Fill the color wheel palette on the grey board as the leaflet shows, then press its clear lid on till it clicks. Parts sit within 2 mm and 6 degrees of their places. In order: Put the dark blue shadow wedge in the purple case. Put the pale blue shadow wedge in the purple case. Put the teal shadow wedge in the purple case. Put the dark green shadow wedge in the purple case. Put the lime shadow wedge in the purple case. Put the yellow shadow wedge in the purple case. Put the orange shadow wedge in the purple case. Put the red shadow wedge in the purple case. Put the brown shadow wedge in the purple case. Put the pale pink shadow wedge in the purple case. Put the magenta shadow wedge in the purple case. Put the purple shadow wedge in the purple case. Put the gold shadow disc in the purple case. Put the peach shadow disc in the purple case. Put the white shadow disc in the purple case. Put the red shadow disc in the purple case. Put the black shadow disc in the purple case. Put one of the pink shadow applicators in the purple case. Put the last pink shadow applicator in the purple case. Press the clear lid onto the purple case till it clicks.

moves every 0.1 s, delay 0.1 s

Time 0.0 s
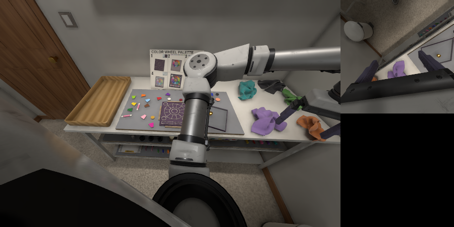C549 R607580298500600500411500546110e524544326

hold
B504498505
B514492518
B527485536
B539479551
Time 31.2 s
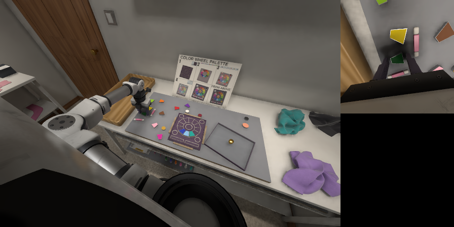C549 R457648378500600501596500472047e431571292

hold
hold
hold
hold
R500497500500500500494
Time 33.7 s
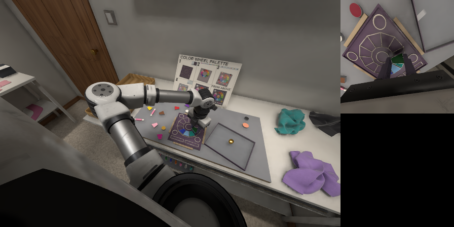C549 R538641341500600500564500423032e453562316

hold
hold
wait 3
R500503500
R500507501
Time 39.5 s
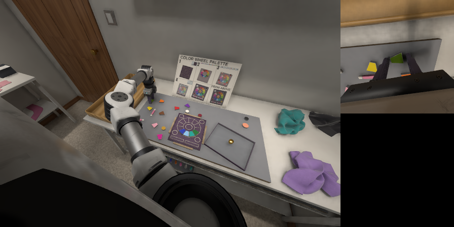C549 R466648410500600500522500598047e457574321

hold
hold
hold
R500500500500500500480
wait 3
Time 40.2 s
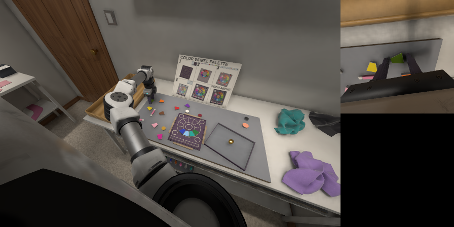C549 R466648410500600500522500598047e457574321

hold
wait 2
R500500500500500500494
R500496500
R500490500
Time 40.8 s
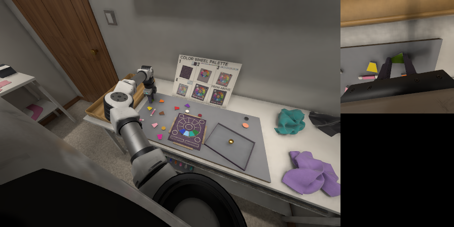C549 R466648410500600500522500598032e457574321

R503484497500502500500
R509480492500506500500
R519479484500513500500
R530480476500520500500
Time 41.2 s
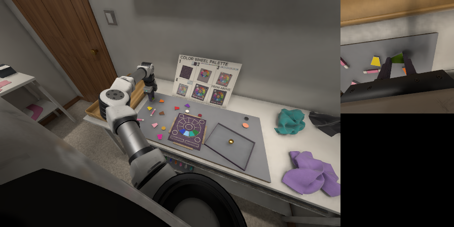C549 R470640406500600500531500595032e454568318

R539485468500525500500
R545490463499529500500
R548494460499531500500
R549496459499532499500
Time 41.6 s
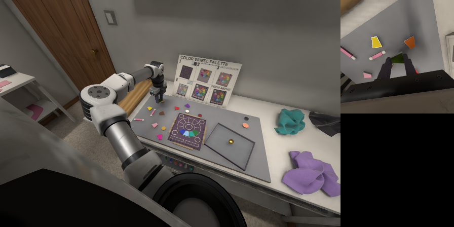C549 R485636394499600500561500579032e449562313

R549498459499532499500
R549500459499532500500
R550500459499532500500
R550500459499532499500e504500504
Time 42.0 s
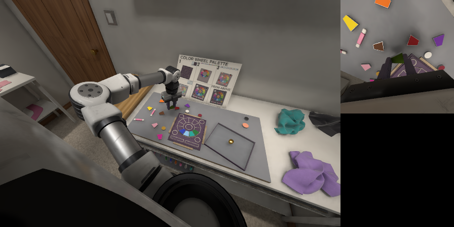C549 R508635375499600500592501539032e448557310

R549501460499531499500e507502507
R549503460499531500500e510502510
R547506461499530500500
R544510463499528499500
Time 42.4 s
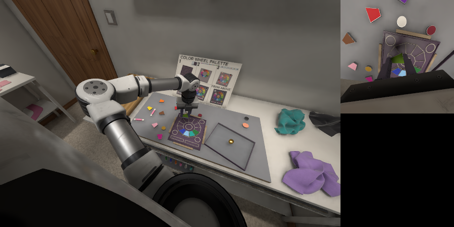C549 R529636358499600500600501495032e452558314

R537513470500524499500
R528514477500518500500
R519512485500512500500
R511508491500507500500
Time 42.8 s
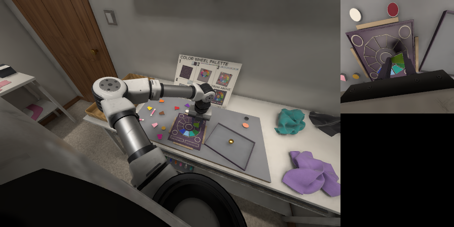C549 R541641348499600500595500467032e458560319

R505503496
R501501499
hold
hold
hold
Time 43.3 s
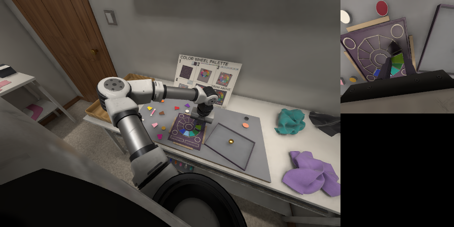C549 R542642347499600500594500465032e459561320

hold
R499504499499501499500
R499507498
R499509499
R500508499
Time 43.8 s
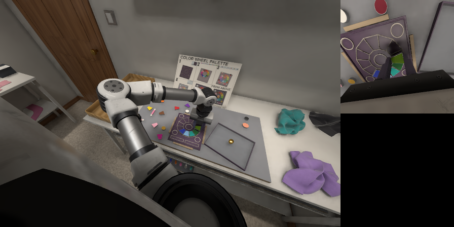C549 R542644346500600499593499464032e458562320

R500507499
R500505500
hold
R500501500
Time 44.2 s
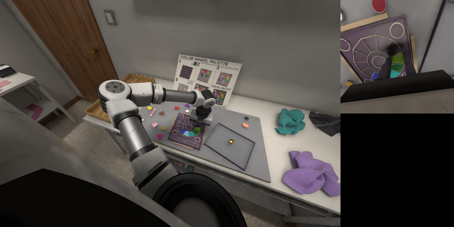C549 R542646346500600499593499464032e458563320

hold
hold
R500501500500500500510
R500501500500500500508
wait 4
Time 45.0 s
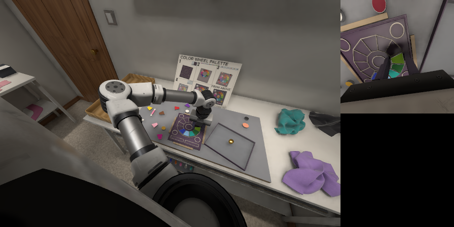C549 R542647346500600499593499464040e458563320

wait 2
R500494500
R499487501
R492482504
R483480509500502500500
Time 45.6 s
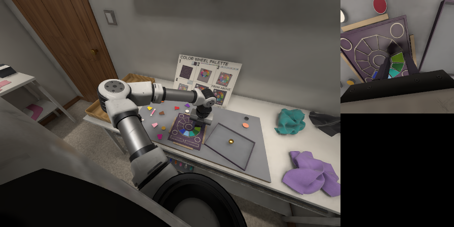C549 R536640343500600499593499463040e452558316

R471481517500504500500
R460485524500505500500
R450490529500506500500
R445494532500507500500
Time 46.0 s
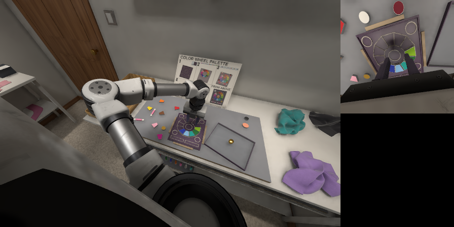C549 R531637353500600499592499460040e451559313

R444497533500507501500
R444499533500507501500
R443500533500508500500
R443501533501508500500
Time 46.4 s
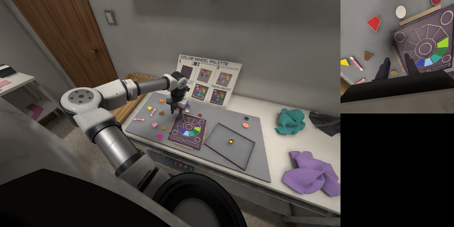C549 R507635366500600499587499451040e443560305

R443502533501507501500
R444504533501507501500
R448508531500507500500
R453512528500506500500
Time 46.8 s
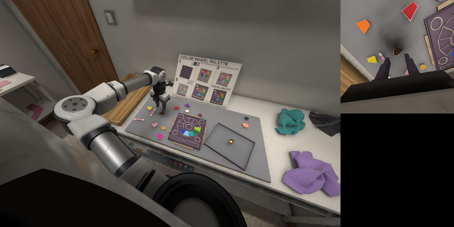C549 R484636380500600500581500442040e439564302

R463514522501505501500
R473514516501504501500
R484510510
R492506506
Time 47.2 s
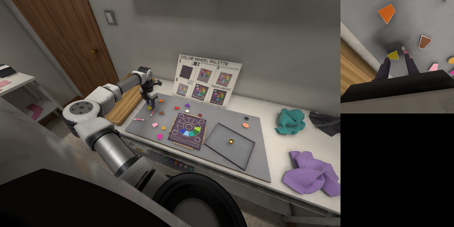C549 R463638387500600500576499435040e434566302

hold
hold
hold
hold
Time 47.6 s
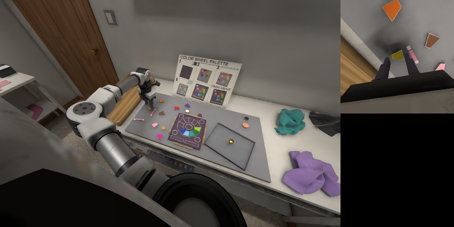C549 R465642391500600500576500436040e440571305

hold
R500505500
R500509501
R500511501
R500510500
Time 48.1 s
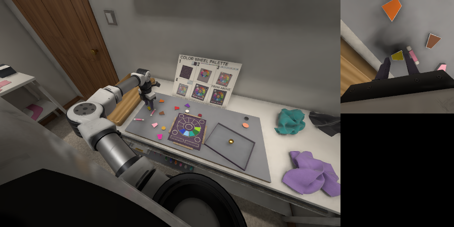C549 R465644391500600500576500436040e440572305

R500508500
R500506500
hold
R500502500
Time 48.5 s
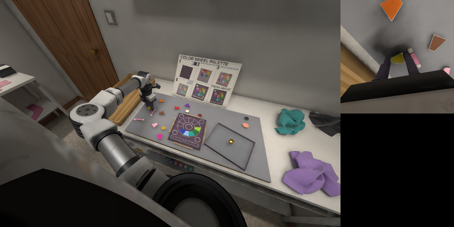C549 R465648391500600500576500435040e440573305

hold
hold
hold
R500499500500501500487
hold
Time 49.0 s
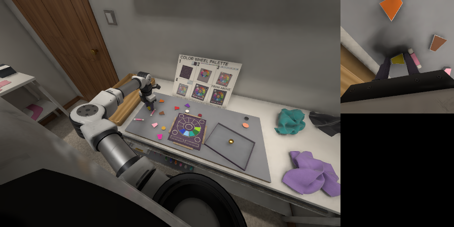C549 R465648391500600500576500435040e440574305

R500500500
hold
hold
hold
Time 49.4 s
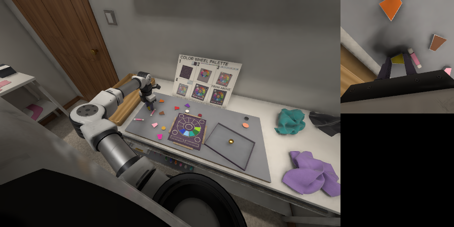C549 R465648391500600500576500435032e440574305

hold
R500500500500500500494
R500497500
R500491500
R504484498500498500500
R511479494500496500500
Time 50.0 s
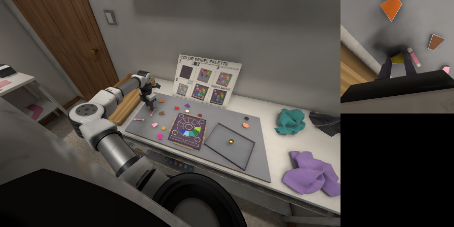C549 R461641388500600500576500434032e434568303

R523478488500493500500e498489496
R535481483500489500500
R546485478500485500500
R553490474500483500500
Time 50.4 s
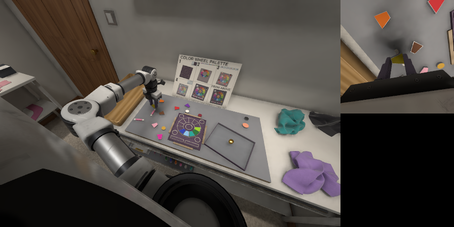C549 R476637385500600500584501445032e439568303

R556493472499482499500
R557497472499481499500
R557498472499481500500
R558500472500482500500
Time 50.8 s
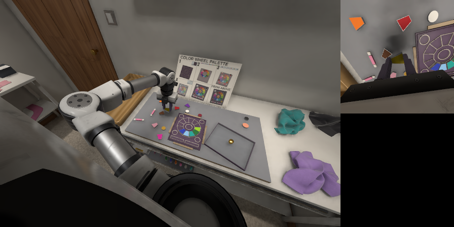C549 R500635374500600500595500469032e442562305

R558501472500482499500
R557502472500481499500
R554505473499482499500
R551510475499483500500
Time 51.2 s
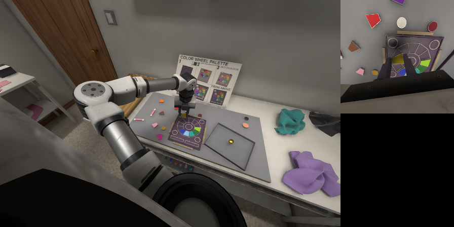C549 R524635362500600500600500495032e449558311

R543513479500486500500
R533514484500489500500
R521511489500493499500
R513507494500496499500
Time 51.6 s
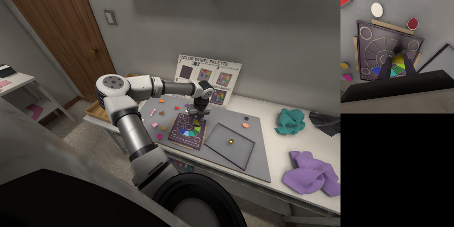C549 R540641354500600499599501514032e459558319

R506503497
hold
hold
hold
hold
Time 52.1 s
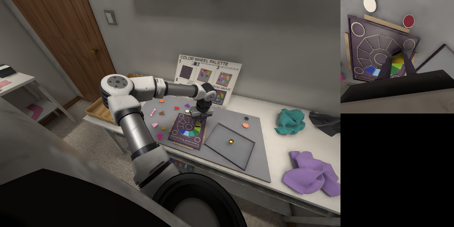C549 R542642353500600499599500516032e461559321

hold
R500504500
R500508500
R500510500500499500500
R500509500
R500506500
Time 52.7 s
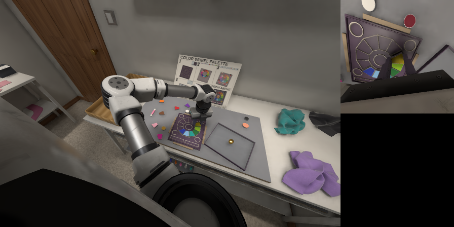C549 R542645353500600499599500517032e461560321

R500504500
R500503500
hold
hold
